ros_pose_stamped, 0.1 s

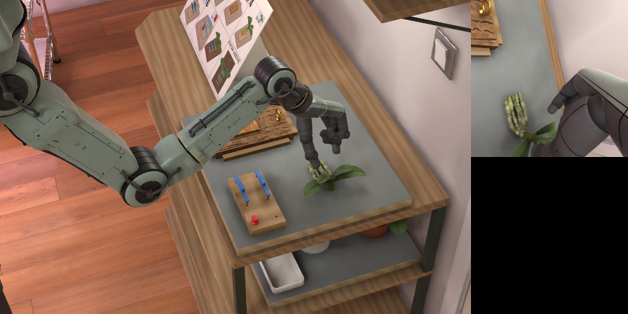R 688 -153 114, -8 -44 -89, 97 17 -17, 37, tips 19 17 149, 20 94 151, 8 52 90, -13 48 80. Base. Camera -204 -1039 1372, 41 57 -71, 79 -62 -4
pose: {position: {x: 0.6883, y: -0.1525, z: 0.1142}, orientation: {x: 0.610, y: 0.759, z: -0.202, w: 0.109}}
gripper: {position: 0.0367}
thumb: {thumb_x: 0.0193, thumb_y: 0.0174, thumb_z: 0.1489}
index: {index_x: 0.0199, index_y: 0.0941, index_z: 0.1506}
middle: {middle_x: 0.0077, middle_y: 0.0524, middle_z: 0.0895}
ring: {ring_x: -0.0134, ring_y: 0.0482, ring_z: 0.0797}
base: {forward: 0.0000, left: 0.0000, turn_left: 0.000}

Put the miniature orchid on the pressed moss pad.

pose: {position: {x: 0.6899, y: -0.1501, z: 0.1040}, orientation: {x: 0.686, y: 0.669, z: -0.243, w: 0.153}}
gripper: {position: 0.0366}
thumb: {thumb_x: 0.0193, thumb_y: 0.0171, thumb_z: 0.1489}
index: {index_x: 0.0199, index_y: 0.0940, index_z: 0.1505}
middle: {middle_x: 0.0077, middle_y: 0.0524, middle_z: 0.0897}
ring: {ring_x: -0.0134, ring_y: 0.0481, ring_z: 0.0791}
base: {forward: -0.0001, left: 0.0000, turn_left: 0.000}
